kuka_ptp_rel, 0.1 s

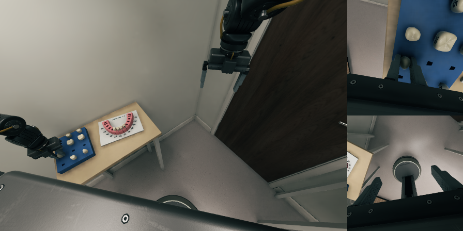R joints 145 -1 -143 96 -31 49 -172, 521 -84 422, 0 0 -100, 0 -100 0, 110. L joints 73 91 -111 91 -52 0 -44, 270 670 47, -1 0 -100, 72 -69 -1, 21. Torso joints 869. Base. Camera 126 14 700, 63 11 -77, 18 -98 0

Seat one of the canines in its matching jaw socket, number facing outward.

L: PTP_REL {A1 1.08, A2 0.99, A3 1.70, A4 1.10, A5 -2.80, A6 -0.30, A7 0.24}
L: GRIP(18.1)
